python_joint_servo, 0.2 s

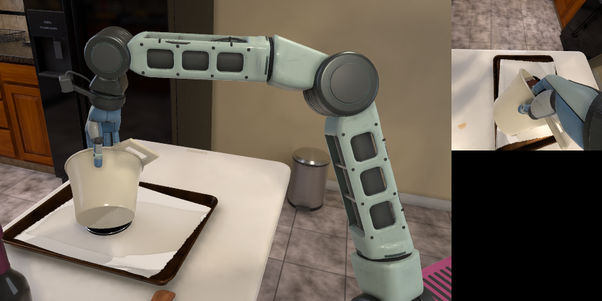R joints 87 23 64 78 -24 79 65, 725 -461 213, 14 49 -86, 9 -87 -48, 0, tips 13 35 104, 16 47 105, 3 41 106, -10 42 100, -24 42 92. Camera 810 227 554, -43 -80 -43, -89 46 3
arm.servo_j([1.513, 0.404, 1.110, 1.360, -0.412, 1.381, 1.130])
arm.gripper.move(0.000)
arm.move_thumb(0.013, 0.035, 0.104)
arm.move_index(0.016, 0.047, 0.105)
arm.move_middle(0.003, 0.041, 0.106)
arm.move_ring(-0.010, 0.042, 0.100)
arm.move_little(-0.024, 0.042, 0.092)

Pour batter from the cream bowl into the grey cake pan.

arm.servo_j([1.509, 0.408, 1.106, 1.351, -0.417, 1.388, 1.126])
arm.move_thumb(0.013, 0.061, 0.089)
arm.move_index(0.016, 0.027, 0.095)
arm.move_middle(0.004, 0.037, 0.104)
arm.move_ring(-0.010, 0.041, 0.100)
arm.move_little(-0.024, 0.040, 0.091)
